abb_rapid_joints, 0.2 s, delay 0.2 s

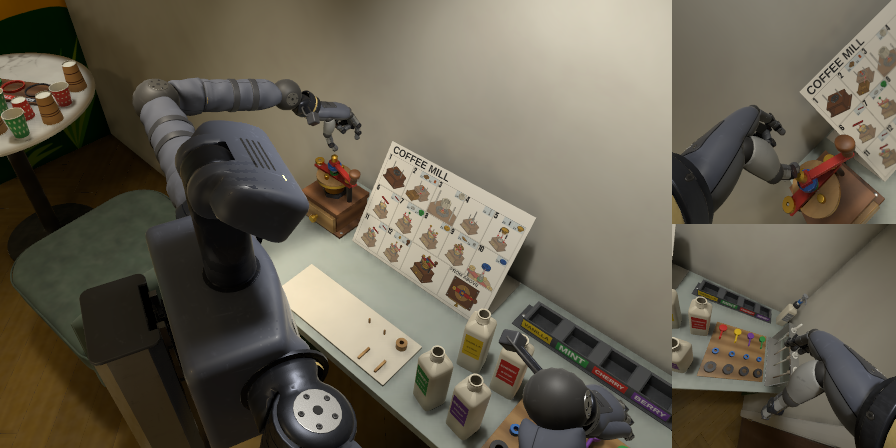R joints 72 84 -53 131 -105 80 -134, 440 -330 1140, 0 0 -100, 100 0 0, 96, tips 15 -12 123, 21 106 124, 4 106 125, -13 107 122, -28 104 102. L joints 38 103 -53 97 108 -25 -8, 487 568 1057, 23 -5 -97, -97 -4 -22, 32, tips 15 -14 124, 15 -80 125, 6 -43 75, -10 -40 66, -21 -39 60. Torso joints 751. Base. Camera -23 -544 1939, 28 66 -70, 91 -41 -1
T_ROB_R: MoveAbsJ [72.4,83.9,-53.1,130.8,-105.3,80.1,-133.6], vmax, fine, tool0;
T_ROB_R: g_MoveTo 96.0;
T_ROB_R: Set_thumb [14.9,-12.0,123.1];
T_ROB_R: Set_index [21.1,105.6,124.2];
T_ROB_R: Set_middle [3.9,106.3,125.3];
T_ROB_R: Set_ring [-12.5,106.7,121.6];
T_ROB_R: Set_little [-28.1,104.4,102.2];
T_ROB_L: MoveAbsJ [37.9,102.7,-53.5,96.5,108.2,-24.7,-7.6], vmax, fine, tool0;
T_ROB_L: g_MoveTo 32.4;
T_ROB_L: Set_thumb [15.0,-14.3,124.4];
T_ROB_L: Set_index [14.7,-80.1,125.4];
T_ROB_L: Set_middle [6.5,-43.3,74.7];
T_ROB_L: Set_ring [-10.0,-40.2,66.3];
T_ROB_L: Set_little [-21.4,-39.3,59.8];
Set_torso [750.7];
Set_base [0.0,0.0,0.0];

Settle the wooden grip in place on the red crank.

T_ROB_R: MoveAbsJ [72.4,84.1,-53.1,130.8,-105.3,80.0,-133.6], vmax, fine, tool0;
T_ROB_L: MoveAbsJ [47.2,86.9,-44.1,81.7,112.5,-59.8,-38.8], vmax, fine, tool0;
T_ROB_L: g_MoveTo 25.4;
T_ROB_L: Set_thumb [15.0,-17.9,124.3];
T_ROB_L: Set_index [14.8,-74.7,125.5];
T_ROB_L: Set_middle [6.5,-43.3,73.7];
T_ROB_L: Set_ring [-10.0,-40.3,66.8];
T_ROB_L: Set_little [-21.4,-38.3,59.8];
